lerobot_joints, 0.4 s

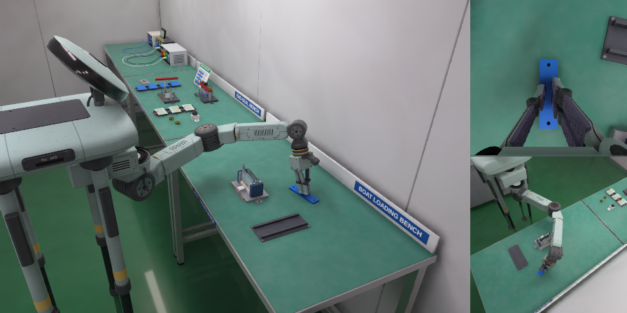R joints -22 96 81 68 76 87 37, 847 -201 32, 3 -31 -95, -99 -10 0, 12. Torso joints 575. Base. Camera -41 -1114 870, 45 75 -49, 86 -51 1
{"j1.pos": -22.5, "j2.pos": 96.3, "j3.pos": 81.0, "j4.pos": 67.9, "j5.pos": 76.4, "j6.pos": 86.6, "j7.pos": 37.4, "grip.pos": 10, "t1.pos": 574.5, "forward.pos": 0.0, "left.pos": 0.0, "turn_left.pos": 0.0}

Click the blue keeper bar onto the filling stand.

{"j1.pos": -22.4, "j2.pos": 96.6, "j3.pos": 80.8, "j4.pos": 67.7, "j5.pos": 76.3, "j6.pos": 86.8, "j7.pos": 37.4, "grip.pos": 0, "t1.pos": 574.6, "forward.pos": 0.0, "left.pos": 0.0, "turn_left.pos": 0.0}
